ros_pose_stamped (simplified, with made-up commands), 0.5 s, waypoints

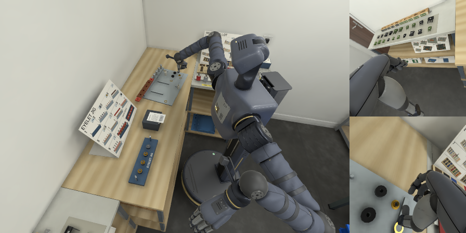R 170 -756 56, 0 0 -100, -55 -84 0, 15, tips 18 26 107, 17 68 108, 6 43 74, -10 40 66, -22 39 59. L 327 442 316, 0 0 -100, -97 -26 0, 96, tips 15 12 123, 21 -106 124, 4 -106 125, -13 -107 122, -28 -104 102. Base. Camera 475 560 990, -13 -64 -76, -98 17 2
right_pose: {position: {x: 0.1696, y: -0.7556, z: 0.0564}, orientation: {x: -0.959, y: 0.284, z: -0.001, w: 0.001}}
right_gripper: {position: 0.0145}
right_thumb: {thumb_x: 0.0176, thumb_y: 0.0260, thumb_z: 0.1067}
right_index: {index_x: 0.0171, index_y: 0.0678, index_z: 0.1082}
right_middle: {middle_x: 0.0060, middle_y: 0.0432, middle_z: 0.0742}
right_ring: {ring_x: -0.0097, ring_y: 0.0398, ring_z: 0.0659}
right_little: {little_x: -0.0216, little_y: 0.0386, little_z: 0.0591}
left_pose: {position: {x: 0.3272, y: 0.4421, z: 0.3159}, orientation: {x: 0.793, y: -0.610, z: -0.001, w: 0.000}}
left_gripper: {position: 0.0960}
left_thumb: {thumb_x: 0.0151, thumb_y: 0.0120, thumb_z: 0.1231}
left_index: {index_x: 0.0211, index_y: -0.1057, index_z: 0.1242}
left_middle: {middle_x: 0.0040, middle_y: -0.1062, middle_z: 0.1253}
left_ring: {ring_x: -0.0126, ring_y: -0.1069, ring_z: 0.1215}
left_little: {little_x: -0.0282, little_y: -0.1044, little_z: 0.1022}
base: {forward: 0.0000, left: 0.0000, turn_left: 0.000}

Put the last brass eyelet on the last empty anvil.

right_pose: {position: {x: 0.1714, y: -0.7553, z: 0.0074}, orientation: {x: -0.959, y: 0.284, z: -0.001, w: 0.001}}
right_gripper: {position: 0.0144}
right_index: {index_x: 0.0174, index_y: 0.0675, index_z: 0.1083}
right_middle: {middle_x: 0.0058, middle_y: 0.0431, middle_z: 0.0736}
right_ring: {ring_x: -0.0097, ring_y: 0.0399, ring_z: 0.0657}
right_little: {little_x: -0.0213, little_y: 0.0389, little_z: 0.0583}
left_pose: {position: {x: 0.3274, y: 0.4419, z: 0.3159}, orientation: {x: 0.793, y: -0.610, z: -0.001, w: 0.000}}
base: {forward: 0.0000, left: -0.0001, turn_left: 0.000}
